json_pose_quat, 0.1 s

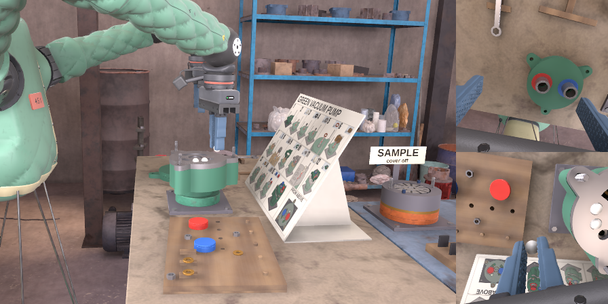R 606 -315 180, 0 0 -100, -33 94 0, 14. L 591 128 205, 0 0 -100, 6 -100 0, 110. Camera 507 -1324 389, 12 97 -22, 99 -11 3
{"right": {"position": [0.606, -0.315, 0.180], "rotation": [0.001, 0.170, -0.986, 0.001], "gripper": 0.014}, "left": {"position": [0.591, 0.128, 0.205], "rotation": [0.001, 1.000, 0.028, 0.001], "gripper": 0.110}}

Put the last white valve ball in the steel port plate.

{"right": {"position": [0.605, -0.263, 0.187], "rotation": [0.001, 0.161, -0.987, 0.001], "gripper": 0.009}, "left": {"rotation": [0.002, 1.000, 0.028, 0.001]}}
